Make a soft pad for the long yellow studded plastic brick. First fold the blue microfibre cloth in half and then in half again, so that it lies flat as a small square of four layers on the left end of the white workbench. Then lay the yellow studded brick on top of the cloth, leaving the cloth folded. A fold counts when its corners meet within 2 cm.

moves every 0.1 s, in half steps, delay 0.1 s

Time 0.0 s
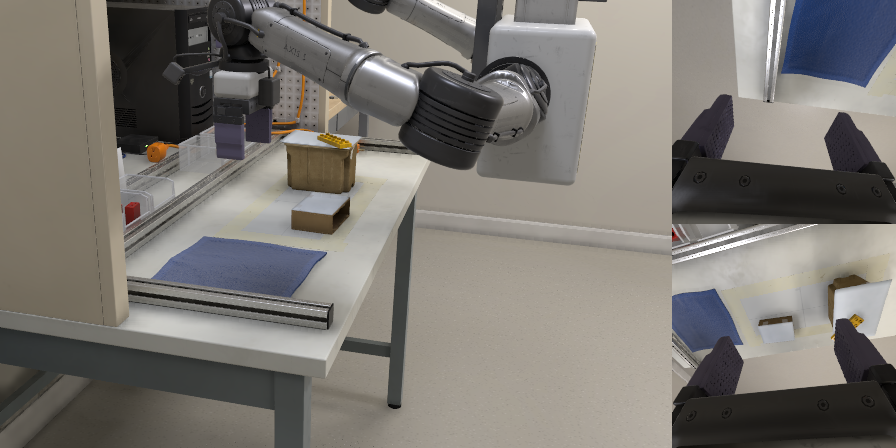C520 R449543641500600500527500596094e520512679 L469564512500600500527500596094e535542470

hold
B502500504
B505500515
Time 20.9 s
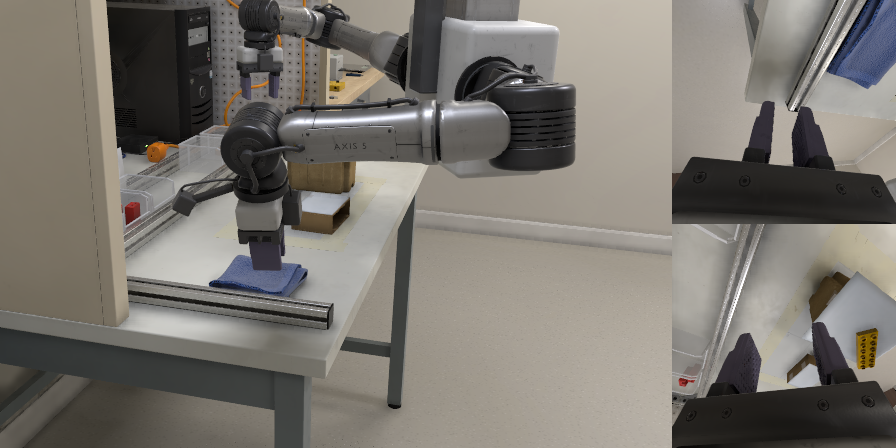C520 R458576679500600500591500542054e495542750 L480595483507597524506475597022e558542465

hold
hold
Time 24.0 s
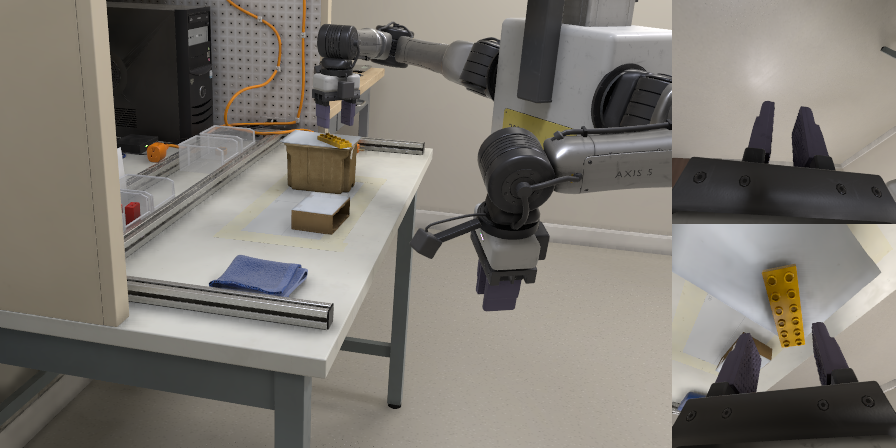C520 R502590664500600500583500555054e540553737 L551596458503597525491476597022e631542454

hold
hold
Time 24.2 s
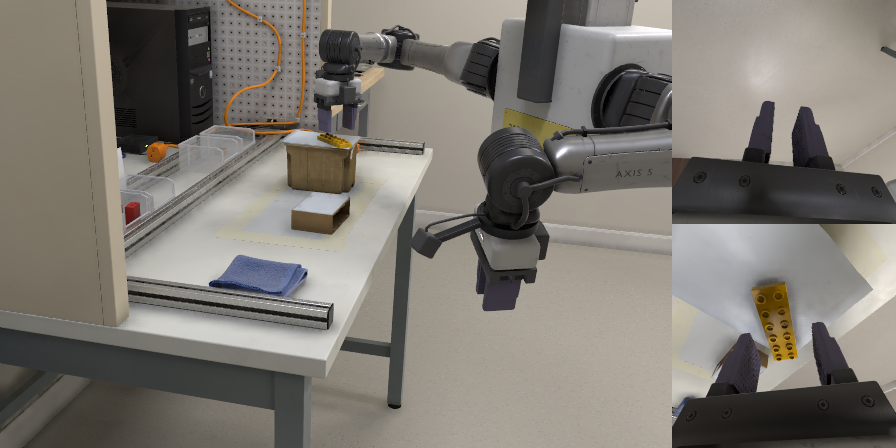C520 R503591666500600500583500556054e541554738 L551595458503597525491476597022e631542454

hold
R499500498499502498500
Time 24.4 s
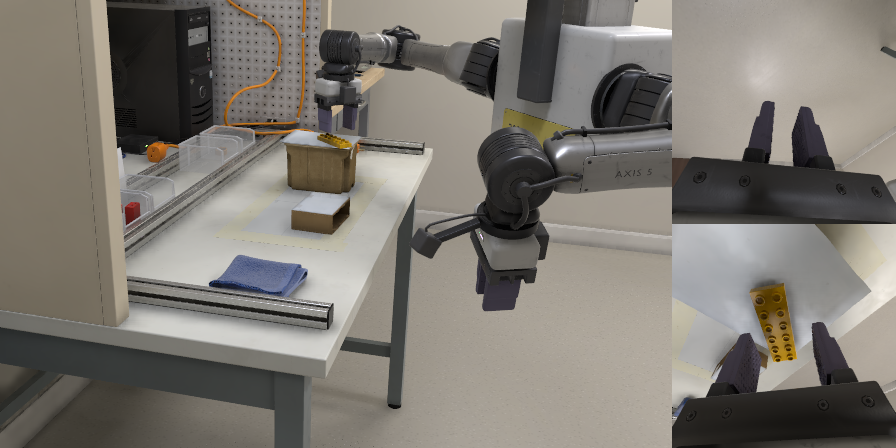C520 R503591666500600500583500556054e542554738 L551595458503597525491476597022e631542454

hold
R499504498
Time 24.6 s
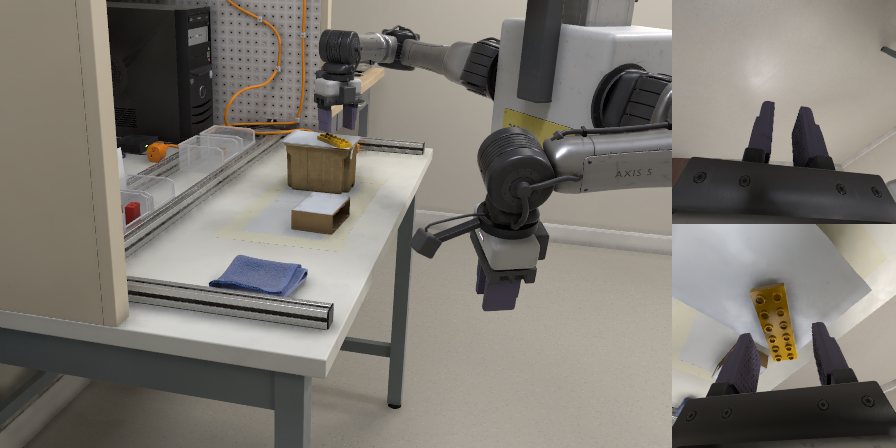C520 R502591666500600500584500555054e541554738 L551596458503597525491476597022e631542454

R495508496
R494510495
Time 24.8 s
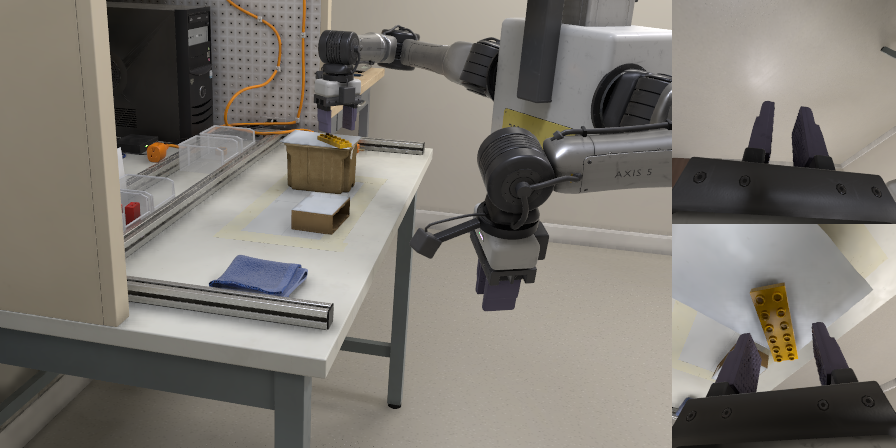C520 R502592666500600500584500555054e541554737 L551596458503597525491476597022e631542454

R494508495
R495508496
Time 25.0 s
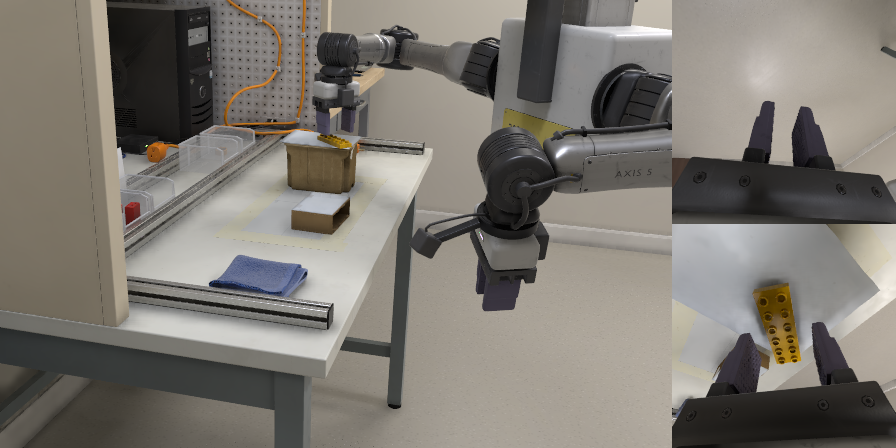C520 R502593665500600500584500555054e541553737 L551595458503597525491476597022e631542454

R496510498
R499512498
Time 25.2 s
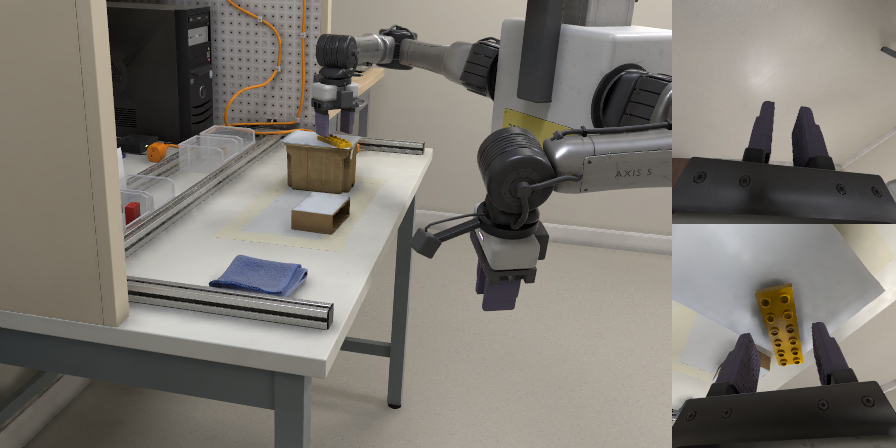C520 R501594665500600500584500555054e540553737 L551595458503597525491476597022e631542454

R500512500
R500512500
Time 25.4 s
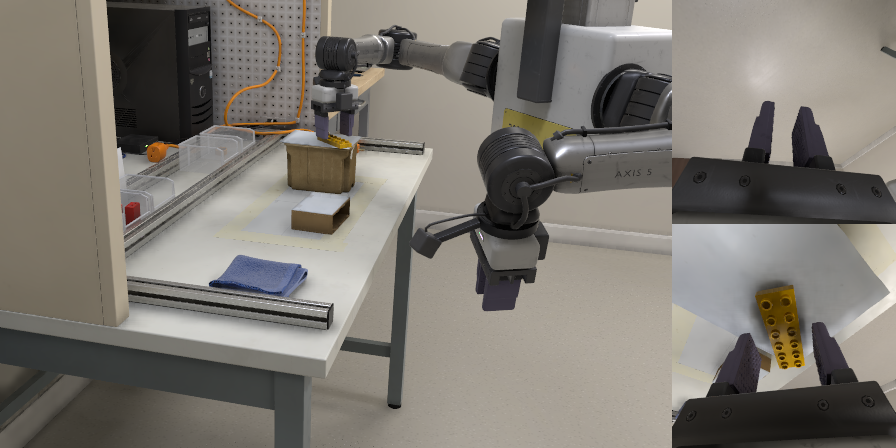C520 R501595665500600500584500555054e540553737 L551595458503597525491476597022e631542454

R500512500
R500512500
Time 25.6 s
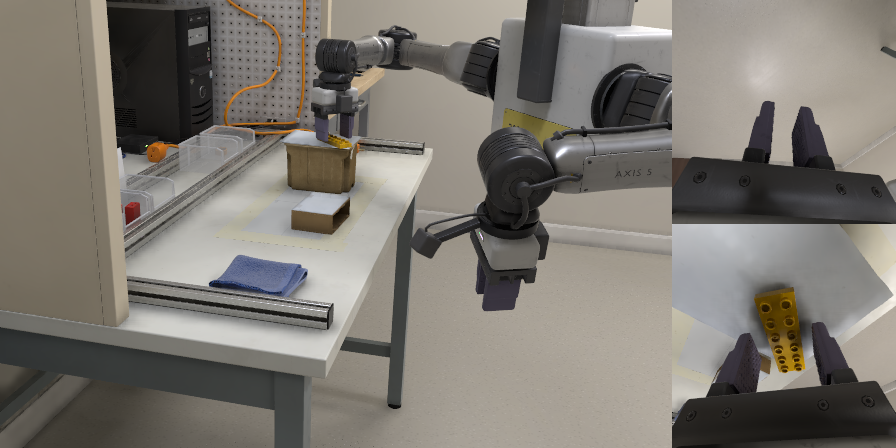C520 R501596665500600500584500555054e540553737 L551595458503597525491476597022e631542454

R500510500
R500510500
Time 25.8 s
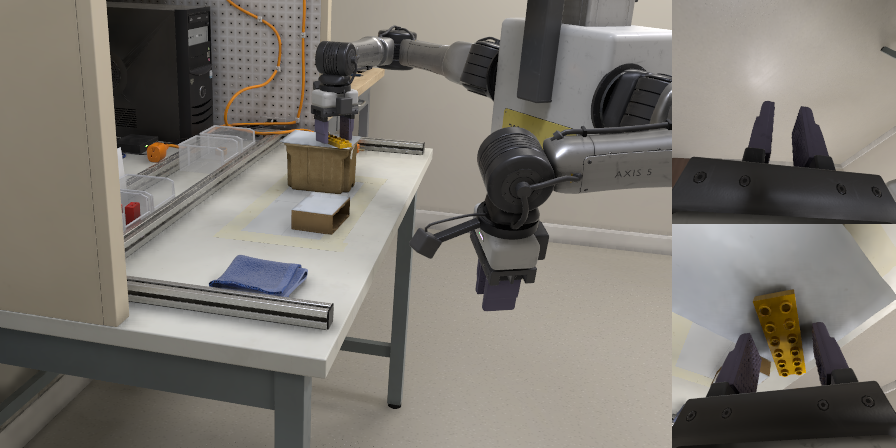C520 R501598665500600500584500555054e540554737 L551595458503597525491476597022e631542454

hold
hold
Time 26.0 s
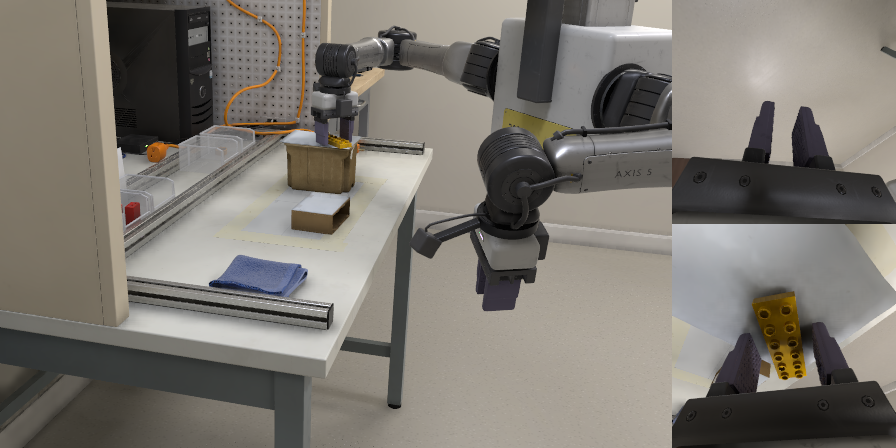C520 R501598665500600500584500555054e540554737 L551595458503597525491476597022e631542454

R500500500500502500470
hold
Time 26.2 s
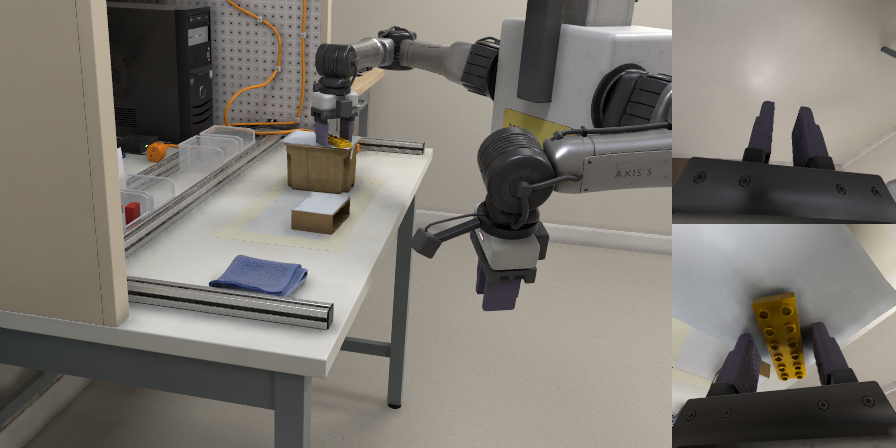C520 R501598665500600500584500554054e540554737 L551595458503597525491476597022e631542454

hold
hold
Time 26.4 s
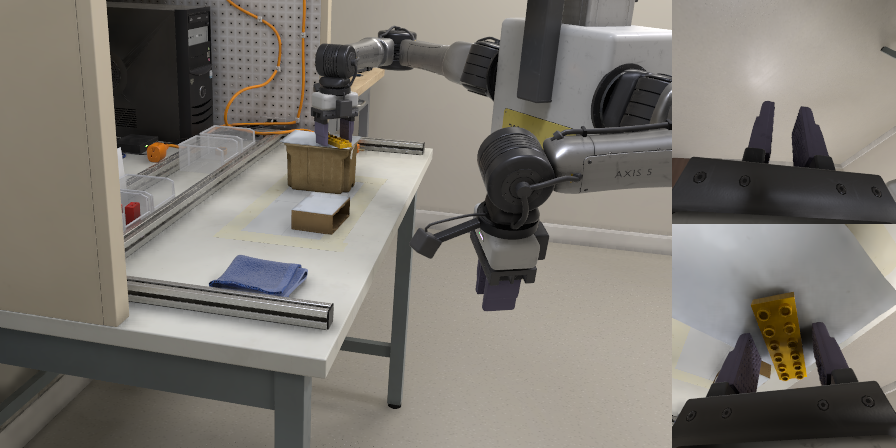C520 R501598665500600500584500554050e540554737 L551595458503597525491476597022e631542454

hold
hold
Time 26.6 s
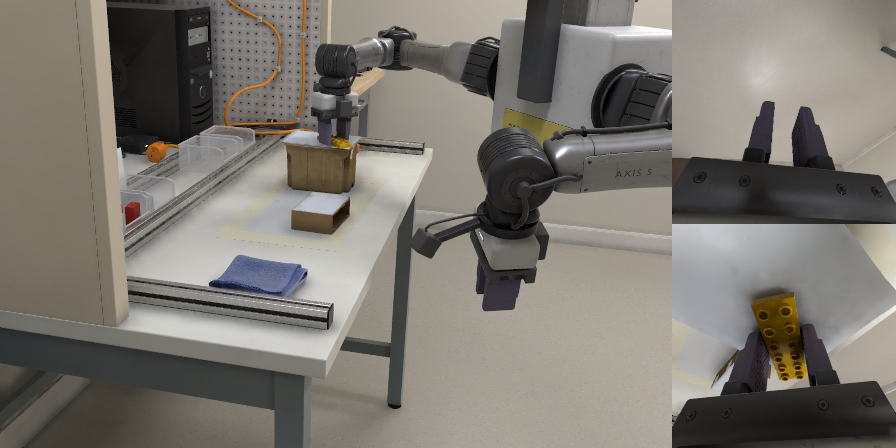C520 R501598665500600500584500554032e540554737 L551595458503597525491476597022e631542454

hold
hold
R498470494500496500500
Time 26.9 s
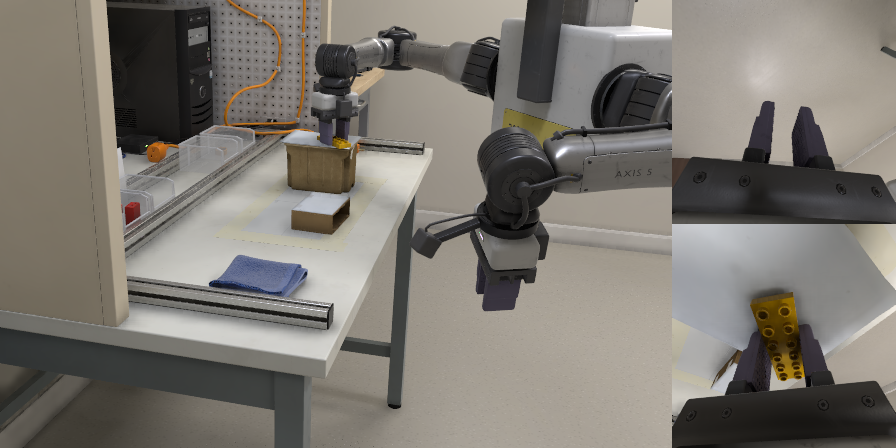C520 R501598665500600500584500554031e540554737 L551595458503597525491476597022e631542454

R495442479500490500504
R488438443500486500500
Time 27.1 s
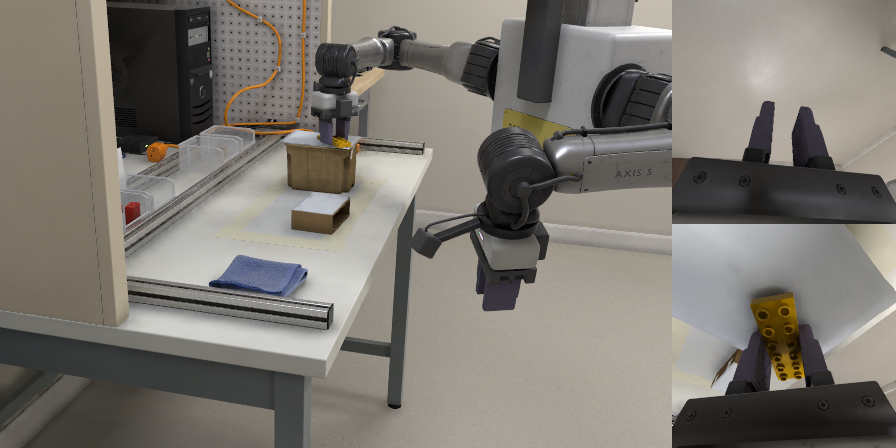C520 R501596665500600500584500555031e539553737 L551596458503597525491476597022e631542454

R479452410500484500500
R475472386500484500500e397446418
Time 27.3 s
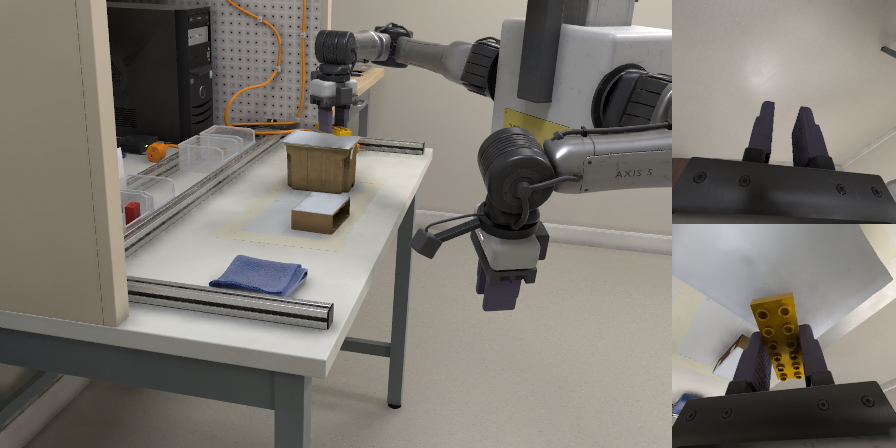C520 R500590660500600500581500559031e534551733 L551596458503597525491476597022e631542454

R474488377500484500500
R474498377500484500500
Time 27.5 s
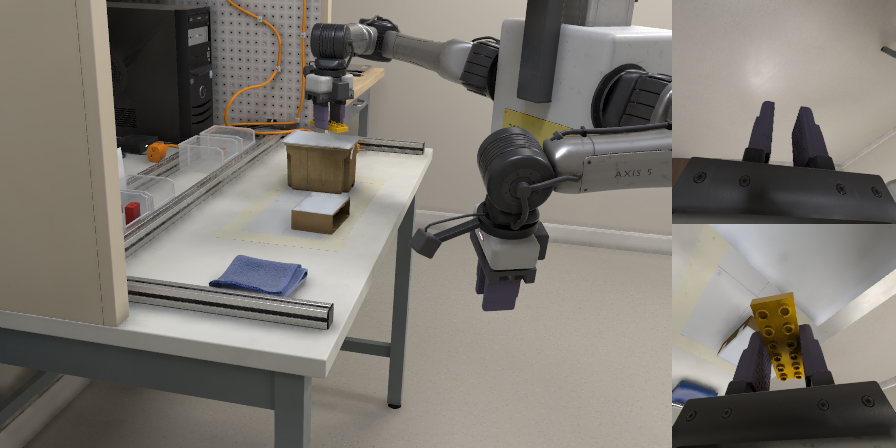C520 R497586648501600500577500564031e523545725 L551596458503597525491476597022e631543454

R475500376497482499500
R474502374497482499500
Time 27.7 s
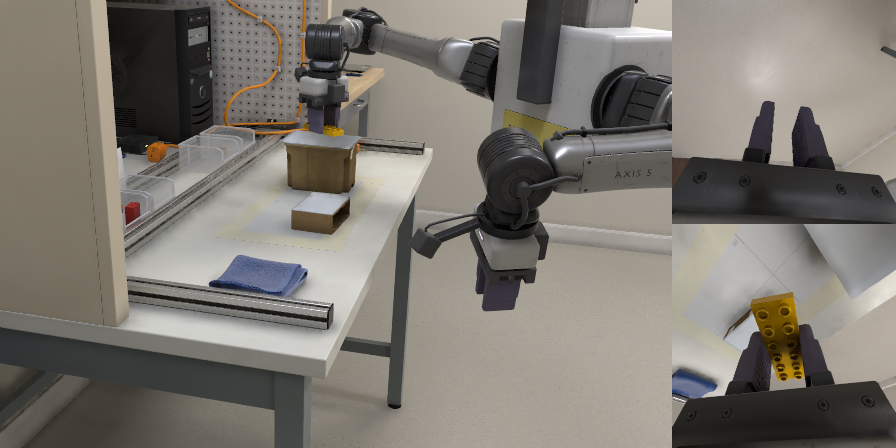C520 R494586632501600501572499569031e509539709 L551596458503597525491476597022e631543454

R474502374498482501500
R473504376498484501500e443482382
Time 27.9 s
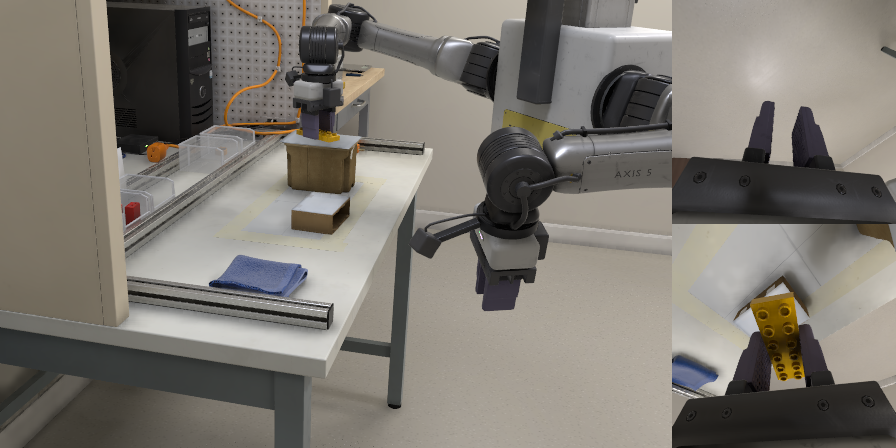C520 R491586619501600500567499574031e501537696 L551595458503597525491476597022e631543454

R474506377498484501500e453484379
R472514378498484501500e462492381
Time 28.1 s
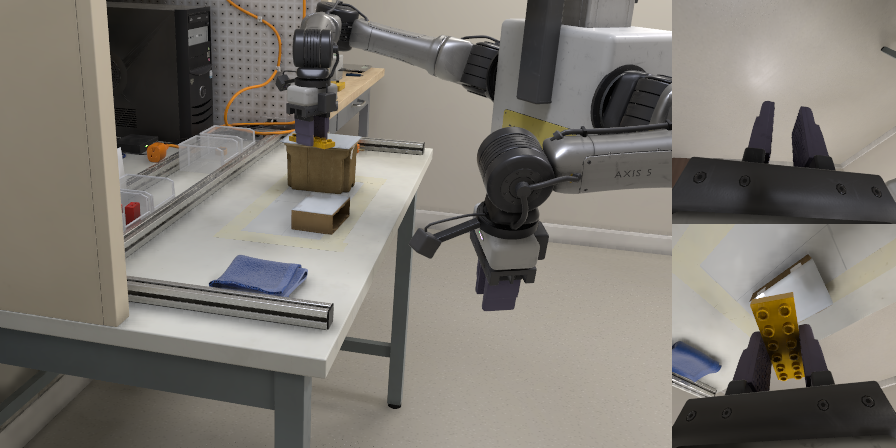C520 R488586606501600500563500578031e496535684 L551595458503597525491476597022e631542454

R472522378500482500500
R473528380500482500500
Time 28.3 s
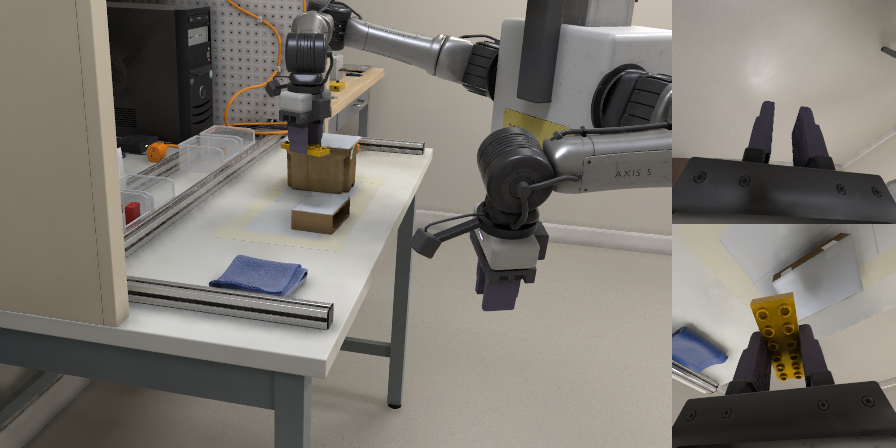C520 R486588593501600500558500581031e493535671 L551596458503597525491476597022e631542454

R473532380498482501500
R473534380498484501500
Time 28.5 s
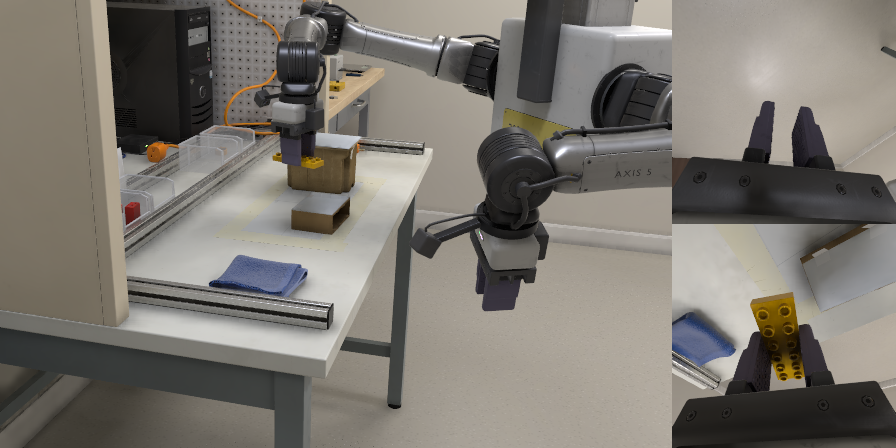C520 R483591580501600500553499585031e491537658 L551595458503597525491476597022e631542454

R473534380498484501500
R472534381499484503500
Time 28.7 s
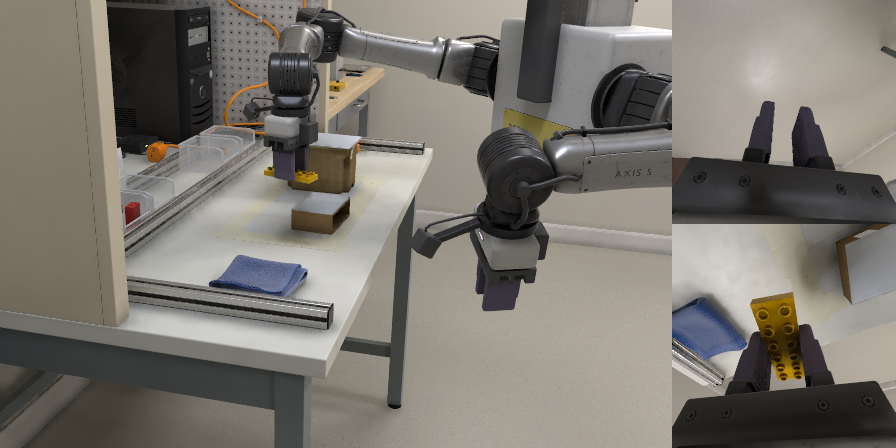C520 R480594567501600500547499588031e491540645 L551596458503597525491476597022e631542454

R472536381499482503500
R473540383498482501500
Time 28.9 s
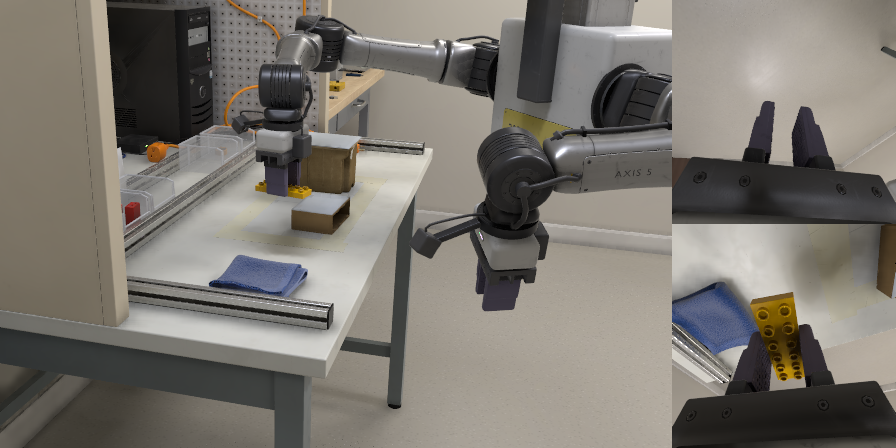C520 R478597555501600500542499591031e493543631 L551596458503597525491476597022e631542454

R475544389498484501500
R478552408498486501500
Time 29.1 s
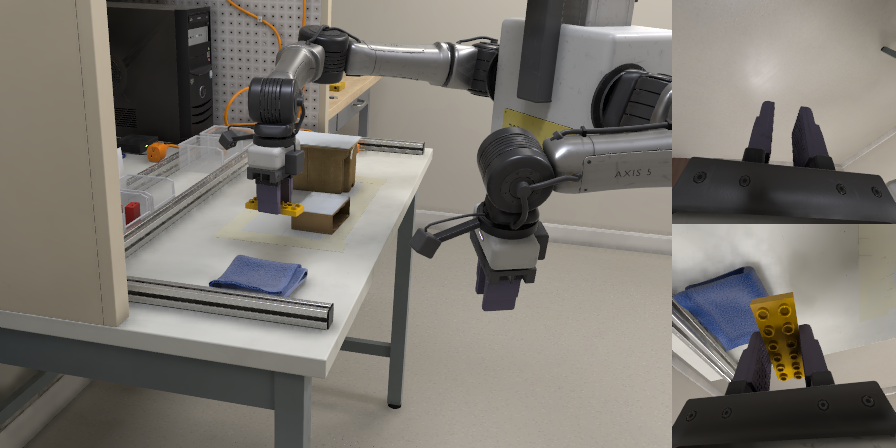C520 R476601545501600500537499593031e494545624 L551596458503597525491476597022e631542454

R483560434499486503500
R488558465499490503500
